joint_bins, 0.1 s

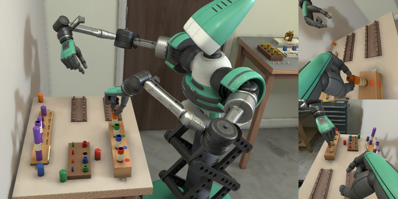R joints 97 49 -65 57 127 -102 -26, 530 -270 186, -48 31 -82, 53 85 0, 21, tips 15 22 124, 15 72 126, 7 43 74, -10 40 66, -22 39 60. L joints 92 38 -70 107 88 -65 -12, 488 -10 115, 16 -2 -99, -23 97 -6, 5, tips 14 -33 124, 16 -62 125, 7 -45 62, -11 -43 56, -22 -42 50. Torso joints 220. Base. Camera 956 1001 843, -45 -73 -51, -88 47 9

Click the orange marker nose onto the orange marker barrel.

128 128 128 128 128 128 128 55 128 128 128 128 128 128 128 128 128 128 128 128 128 128 128 129 128 129 127 130 126 128 19 128 128 128 128 128 128 128 128 128 128 128 128 128 128 128 128 128 128 128
